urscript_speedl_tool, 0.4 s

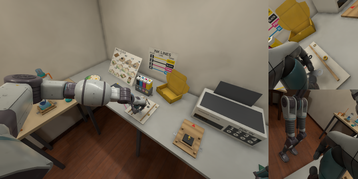R 519 554 72, -1 99 -12, -100 -1 4, 10, tips 24 36 133, 26 79 135, 9 54 93. L 36 669 516, -3 100 3, -78 -1 -63, 4, tips 25 -40 132, 27 -74 135, 9 -55 81. Base. Camera 719, 0 66 75, 100 0 0

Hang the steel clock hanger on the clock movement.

speedl(in_tool([0.000, 0.000, 0.000, 0.00, 0.00, 0.00]), a=5) # right
rq_move(233) # right
set_thumb([0.000, 0.000, 0.000]) # right
set_index([0.000, 0.000, 0.000]) # right
set_middle([0.000, 0.000, 0.000]) # right
speedl(in_tool([0.219, -0.100, -0.067, 0.00, 0.08, 0.76]), a=5) # left
rq_move(252) # left
set_thumb([0.000, 0.000, 0.000]) # left
set_index([0.000, 0.000, 0.000]) # left
set_middle([0.000, 0.000, 0.000]) # left
set_base([0.000, 0.000, 0.000])
